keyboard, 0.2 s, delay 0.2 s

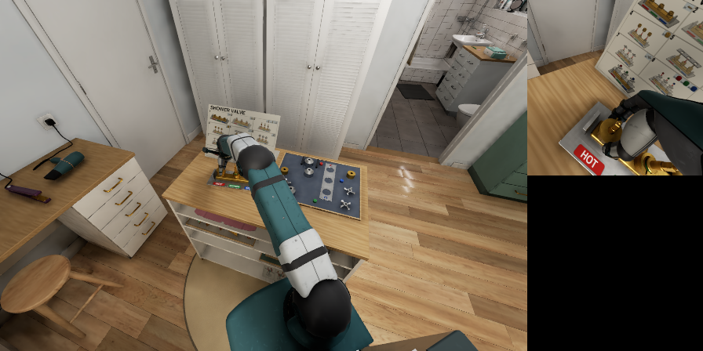R -227 715 748, -29 93 -23, 7 26 96, 34, tips 8 21 124, 24 70 125, 6 70 124. Base. Head -21 46. Camera 775, 0 71 70, 100 1 0

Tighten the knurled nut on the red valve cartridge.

> r1 q7 l3 z18 thumb 5 -6 1 index 0 4 1 middle 0 6 1 B 0 0 0.1
